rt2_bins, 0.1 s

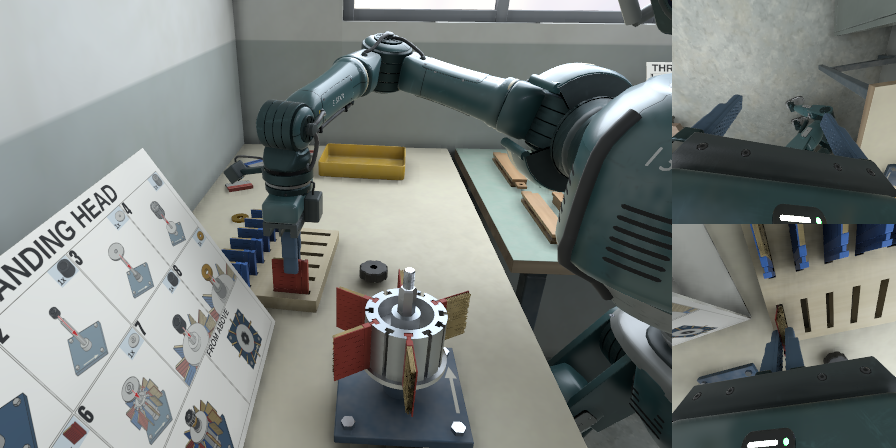R 462 -185 73, 0 -1 -100, -27 -96 1, 6. L -3 561 175, -1 0 -100, 84 -54 -1, 110. Base. Camera 472 428 449, -11 -88 -45, -99 12 0

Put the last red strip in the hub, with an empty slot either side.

0 128 129 141 128 128 124 255 128 128 128 128 128 128 0 128 128 128
